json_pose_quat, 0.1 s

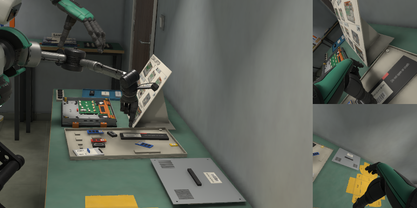R 438 -195 444, 0 0 -100, 100 0 0, 96, tips 15 -12 123, 21 106 124, 4 106 125, -13 107 122, -28 104 102. L 548 319 59, 0 -9 -100, 3 -100 9, 70, tips 15 12 123, 15 -104 124, 7 -43 74, -10 -40 66, -22 -39 59. Base. Camera 729 -1482 658, -4 96 -27, 99 7 8
{"right": {"position": [0.438, -0.195, 0.444], "rotation": [0.001, 0.707, 0.707, -0.001], "gripper": 0.096, "thumb": [0.015, -0.012, 0.123], "index": [0.021, 0.106, 0.124], "middle": [0.004, 0.106, 0.125], "ring": [-0.013, 0.107, 0.122], "little": [-0.028, 0.104, 0.102]}, "left": {"position": [0.548, 0.319, 0.059], "rotation": [0.043, 0.999, 0.017, -0.003], "gripper": 0.070, "thumb": [0.015, 0.012, 0.123], "index": [0.015, -0.104, 0.124], "middle": [0.007, -0.043, 0.074], "ring": [-0.010, -0.040, 0.066], "little": [-0.022, -0.039, 0.059]}, "base": [0.000, 0.000, 0.000]}

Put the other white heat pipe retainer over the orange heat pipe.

{"right": {"rotation": [0.000, 0.707, 0.707, -0.001]}, "left": {"position": [0.602, 0.301, 0.058], "rotation": [0.051, 0.998, -0.026, -0.002], "gripper": 0.071, "index": [0.015, -0.105, 0.124], "little": [-0.021, -0.039, 0.058]}}
